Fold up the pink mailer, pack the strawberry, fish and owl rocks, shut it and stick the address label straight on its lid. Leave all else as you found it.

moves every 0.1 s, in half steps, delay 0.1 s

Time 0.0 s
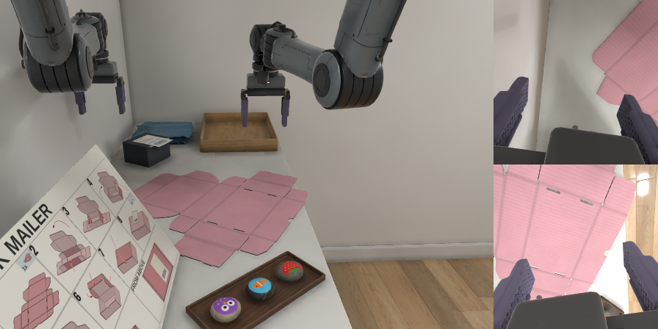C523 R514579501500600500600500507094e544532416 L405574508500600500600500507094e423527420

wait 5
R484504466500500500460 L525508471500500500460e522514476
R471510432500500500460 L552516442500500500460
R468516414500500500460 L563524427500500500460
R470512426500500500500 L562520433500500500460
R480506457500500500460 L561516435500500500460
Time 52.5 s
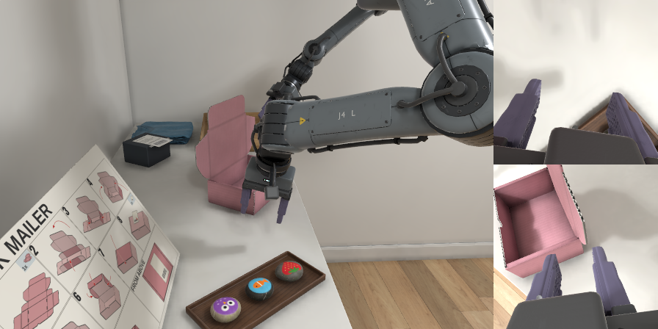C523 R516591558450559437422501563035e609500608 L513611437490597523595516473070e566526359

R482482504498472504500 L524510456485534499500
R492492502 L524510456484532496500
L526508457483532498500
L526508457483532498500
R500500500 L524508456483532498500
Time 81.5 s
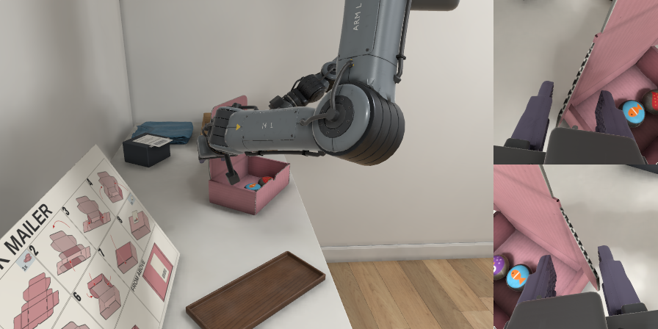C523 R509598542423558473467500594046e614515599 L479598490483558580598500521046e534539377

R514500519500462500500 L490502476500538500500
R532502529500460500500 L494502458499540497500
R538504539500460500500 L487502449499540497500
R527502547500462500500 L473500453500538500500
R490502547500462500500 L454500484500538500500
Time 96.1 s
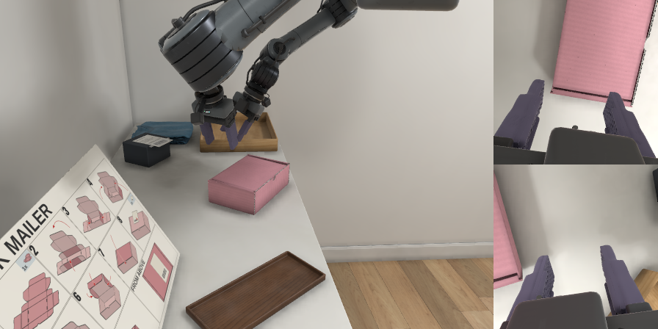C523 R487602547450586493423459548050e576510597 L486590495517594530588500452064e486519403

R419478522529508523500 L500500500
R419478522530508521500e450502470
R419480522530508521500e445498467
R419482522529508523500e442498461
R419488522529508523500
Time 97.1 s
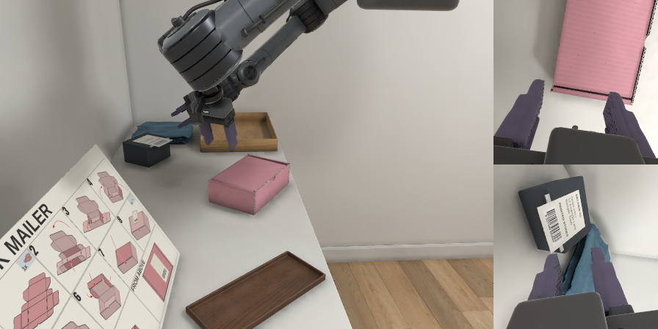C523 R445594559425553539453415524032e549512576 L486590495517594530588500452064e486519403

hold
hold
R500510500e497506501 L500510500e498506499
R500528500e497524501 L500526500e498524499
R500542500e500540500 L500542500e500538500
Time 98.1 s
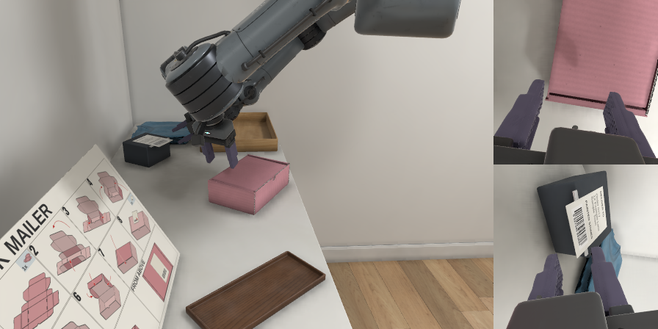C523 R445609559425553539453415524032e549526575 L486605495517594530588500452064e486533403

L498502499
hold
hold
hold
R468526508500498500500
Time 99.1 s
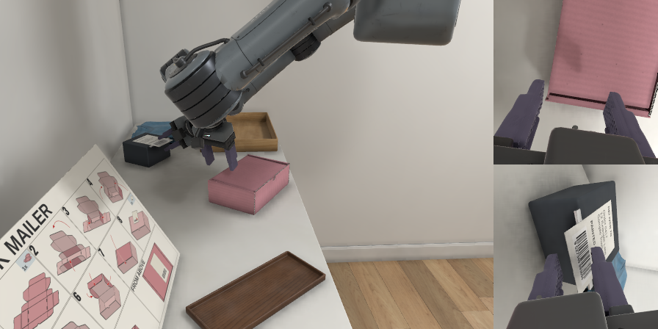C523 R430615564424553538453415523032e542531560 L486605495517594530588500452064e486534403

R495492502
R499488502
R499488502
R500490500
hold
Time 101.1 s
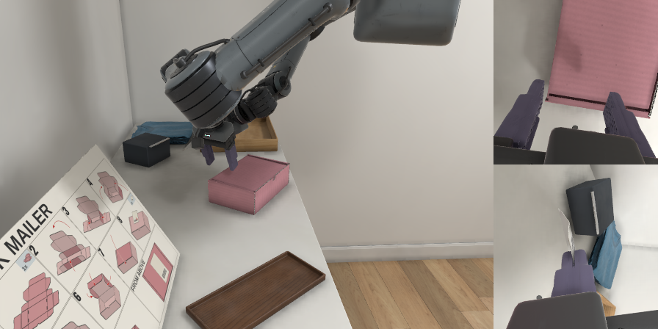C523 R474597537425553540453415525000e550519583 L486605495517594530588500452064e486534402

R588502452500502500500e467484473
R587502450
R584502446500502500500
R581506444
R580514441501502498500e488532455
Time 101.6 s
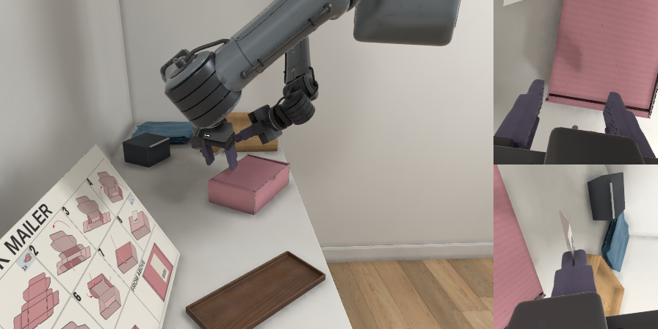C523 R499597521425553540454415526000e539516572 L486605495517594530588500452064e486534403

R575532447e506552460
R564550458e513558459
R545554472e515550465
R528548483500500500500e514538474
R516538491e511528481
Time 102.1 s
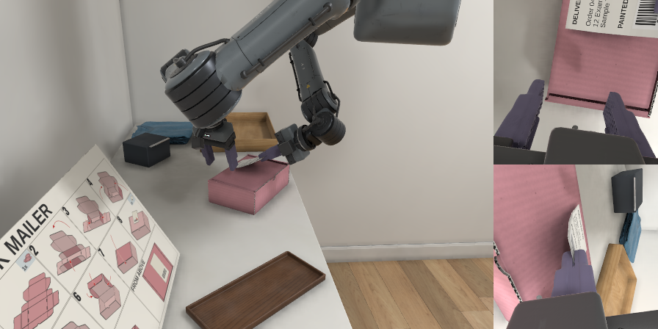C523 R514609511426553541454415526000e541528562 L486605495517594530588500452064e486534403

R510528494e509520487
R506518497
R504510497
hold
hold
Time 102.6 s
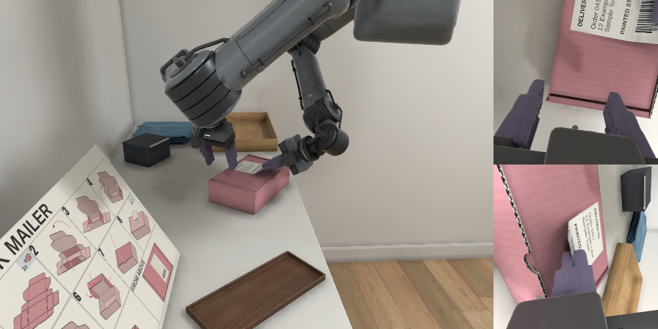C523 R516613510426553541454415526000e542531560 L486605495517594530588500452064e486534403

hold
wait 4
L506508542487502499500e474486572
L513518585472502501500e458466651
R500498504 L512518607469502503500e466446687
L512520595466504504500e492438689
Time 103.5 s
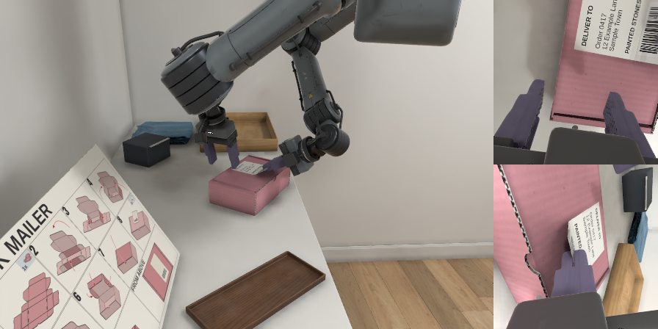C523 R516613510426553541453415526000e543531560 L488608507517597517587494451064e480527429

L512530577468504505500e522446681
L514542567470502504500e553458666
L508538543480500503500e554476618
L501526519e531494551
L496520500499500502500
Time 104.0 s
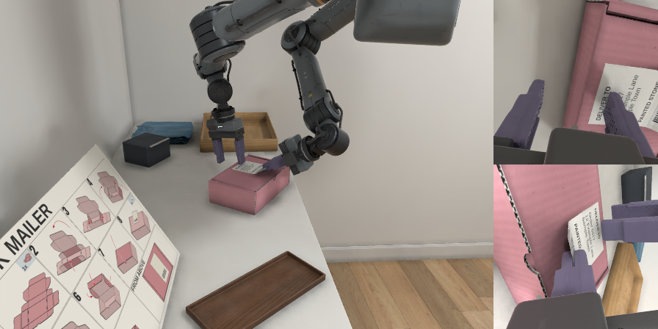C523 R516613510426553541453415526000e542532560 L491616525515599493586484452064e488518463

R499500497500500500513 L499516497
L502518496
hold
hold
hold
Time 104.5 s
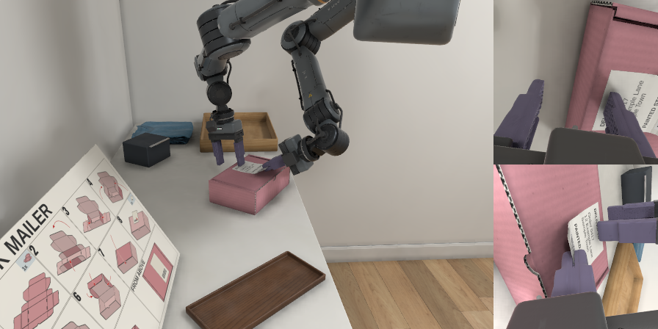C523 R516613510426553541454415526011e543531560 L491618525516598492586482452064e491518466

hold
hold
R523486487
R555466471e512518495
R555466471
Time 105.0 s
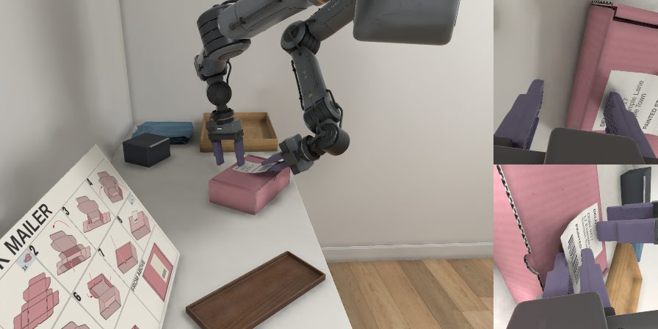C523 R519611508426553541453415526013e544533559 L491618525516598492586482452064e491518466

R527484485
hold
R502500501
R502500501
R486502513
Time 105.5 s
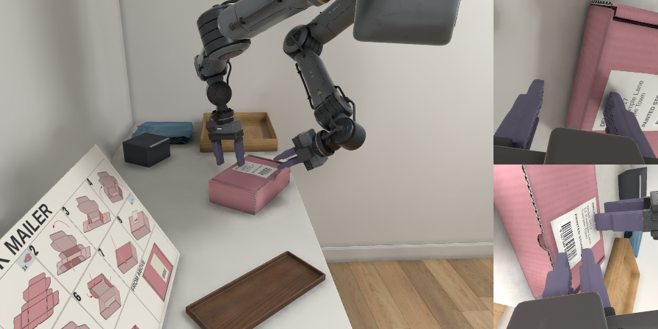C523 R525608505426553541453415526013e544534559 L491618525516598492586482452064e491518466

R461508533
R446510548
R443510551
R444510549
R443512551
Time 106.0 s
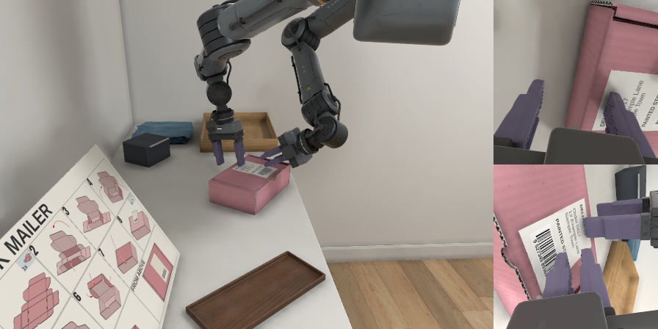C523 R512610516426553541454415525013e543527566 L491618525516598492586482452064e491518466

R457514536
R481520517
R512518495
R537510479
R557508467
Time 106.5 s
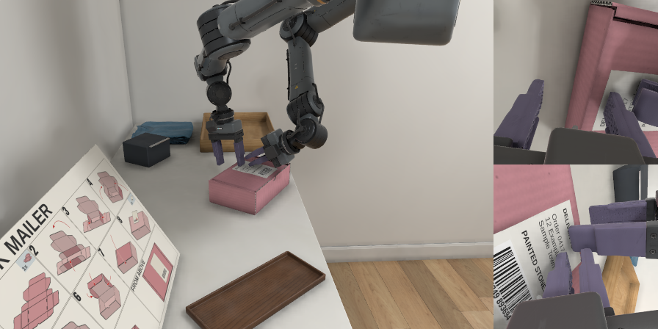C523 R505613522425552541454415525012e542526566 L491618525516598492586482452065e491518466

R566510463
R569510462
R566508463
R547498469e517526494
R515482476
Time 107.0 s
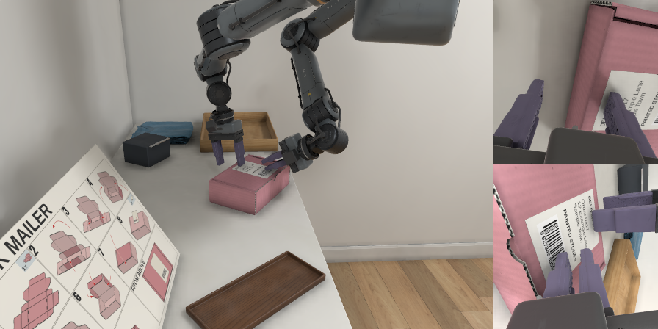C523 R519614514425552541455414525012e544532561 L491618525516598492586482452064e491518466

R474478490
R437490502
R420502509
R416504511
R439508507
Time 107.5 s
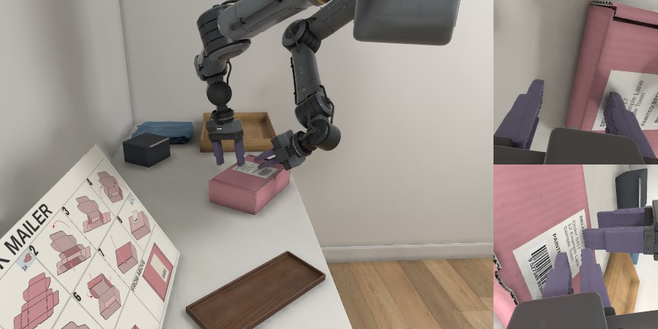C523 R506611513426553541454415525013e543529564 L491618525516598492586482452064e491518466

R473516503500500500500
R509518491
R537510479
R556508469
R565510465
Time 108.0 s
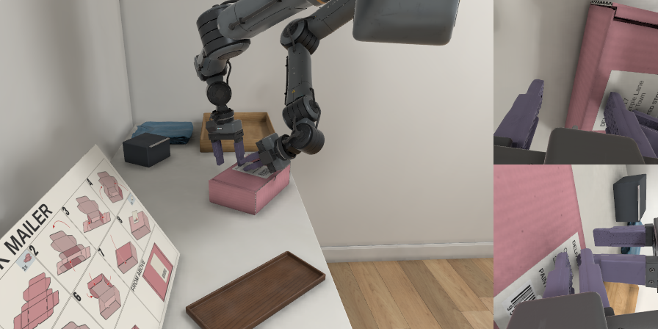C523 R503613512425552542455414525012e543531560 L491618525516598492586482452065e491518466

R564508467
R565508465
R552508472
R529508484
hold
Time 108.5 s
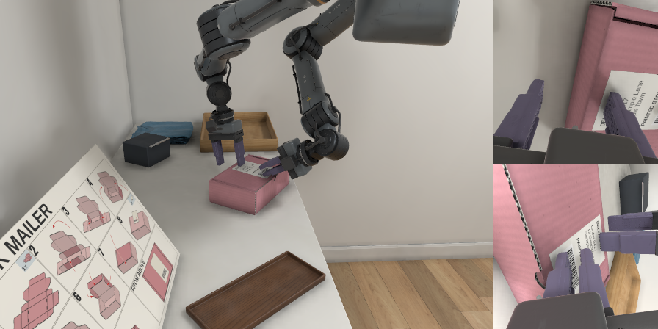C523 R515614505425551542455414525012e544536556 L491618525516598492586482452065e491518466

hold
R520476509493500484500 L499478490510500503500
R528446524487500474540 L495442479519498503529
R524440547484500475540 L485430460522498501500
R527452563486500476540 L479442438522498501500e433470372
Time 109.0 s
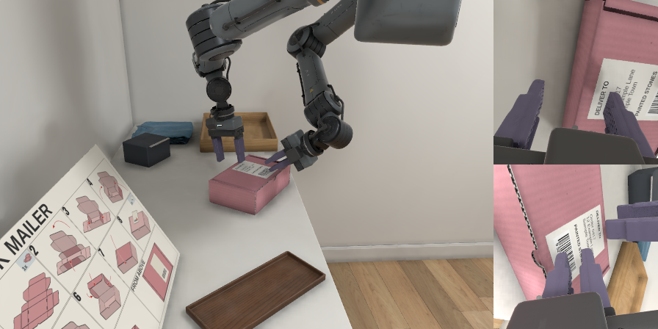C523 R519608507431561539447420529013e548534566 L491612523515599498586486451064e484517457

R533460568486500476540 L483458422522498498500e446468365
R535464569486500476540 L485466414520498497500
R534466567486500476540 L482470417520500497500
R533470561487500477540 L484474421518500496500
R520480543493500487532e614510526 L483474418518498496500e509496371
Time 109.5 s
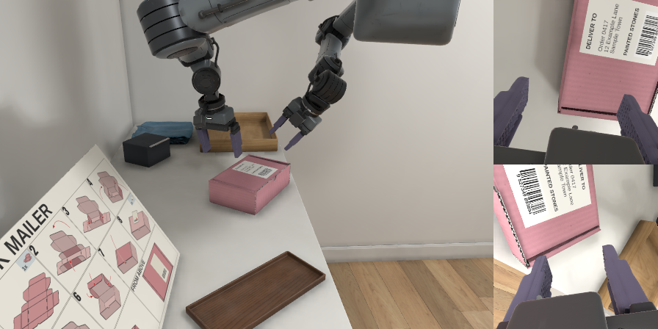C523 R528596527449581528429442540069e588532596 L485599500516597519587496451094e471511413

R506492517497500496500e534498509 L481472419518498496500
L483480443512500500500
L495494479504500500500
hold
L499502502
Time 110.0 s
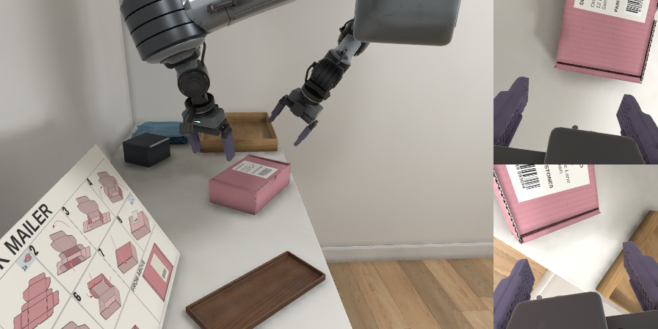C523 R530594531452584526427446541094e593532597 L482594486517594530587500451094e474509395

L498500499500500500500
hold
hold
hold
R499502502
hold
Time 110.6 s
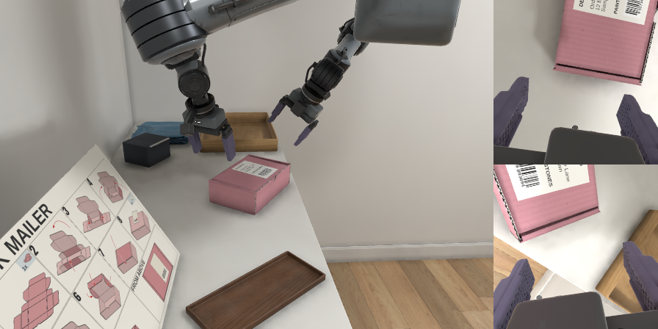C523 R530594531452584526427446541094e593532598 L482594486517594530587500451094e474509395

R500500500
hold
hold
hold
hold
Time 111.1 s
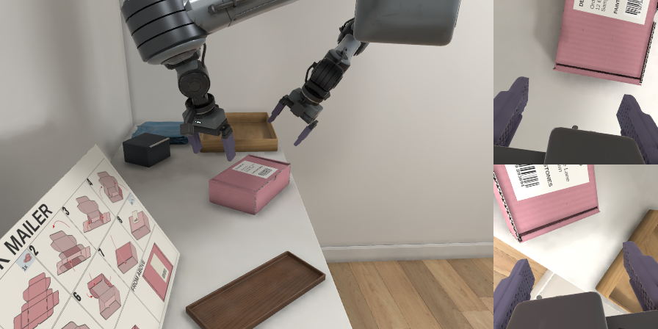C523 R530594531452584526427446541094e593532598 L482594486517594530587500451094e474509395

hold
hold
hold
hold
hold
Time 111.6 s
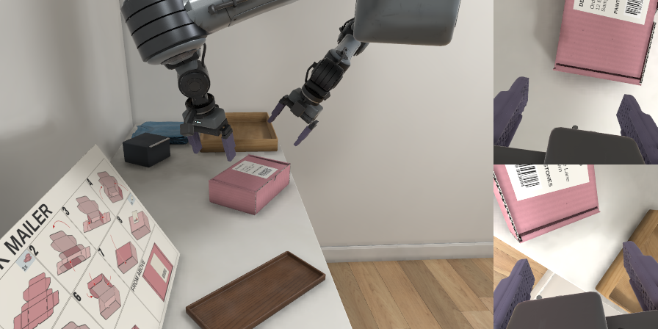C523 R530594531452584526427446541094e593532597 L482594486517594530587500451094e474509395

done
